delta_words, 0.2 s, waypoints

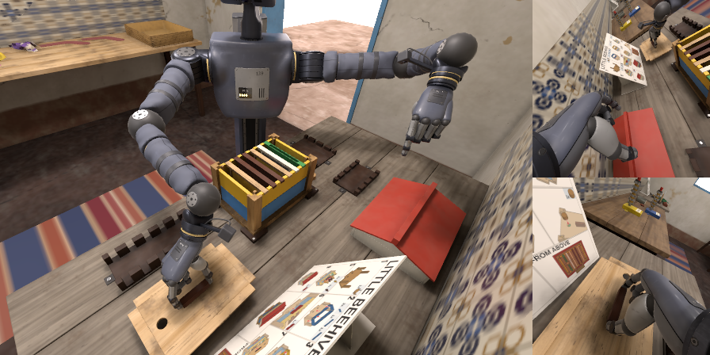R -145 578 236, 19 96 -18, -70 0 -72, 43, tips 15 6 125, 15 86 126, 6 44 67, -9 40 59, -21 40 54. L 378 338 522, 0 100 0, 50 0 87, 54, tips 15 0 124, 15 -94 126, 6 -43 74, -10 -40 66, -21 -39 60. Base. Camera 635, 3 67 74, 100 -4 0

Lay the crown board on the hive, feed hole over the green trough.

R right 5 up 50 away 12 ccw 6 close 15t501520499i501482499m500500497r500501498l500501498 L up 1 away 1 tipaway 0 open 1t500500500i500500500m500500499r500500500l500500499 B500500500
